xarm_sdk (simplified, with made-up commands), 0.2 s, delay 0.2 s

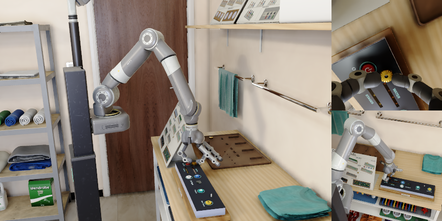R 415 -350 73, 4 -3 -100, 77 -63 5, 16, tips 0 -21 158, 30 126 156, 0 18 160, -30 126 156. Base. Camera -190 -1717 738, 31 92 -26, 94 -33 -4
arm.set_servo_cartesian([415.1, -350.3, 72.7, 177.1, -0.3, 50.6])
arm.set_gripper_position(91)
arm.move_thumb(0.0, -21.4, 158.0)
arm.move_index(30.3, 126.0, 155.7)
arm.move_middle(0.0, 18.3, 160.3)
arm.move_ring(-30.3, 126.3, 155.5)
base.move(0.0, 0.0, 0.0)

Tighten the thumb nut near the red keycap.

arm.set_servo_cartesian([414.1, -351.7, 71.6, 176.9, -0.2, 2.6])
arm.set_gripper_position(10)
arm.move_thumb(0.0, -12.8, 153.7)
arm.move_index(30.3, 125.5, 155.5)
arm.move_middle(0.0, 4.1, 153.0)
arm.move_ring(-30.3, 125.6, 156.1)
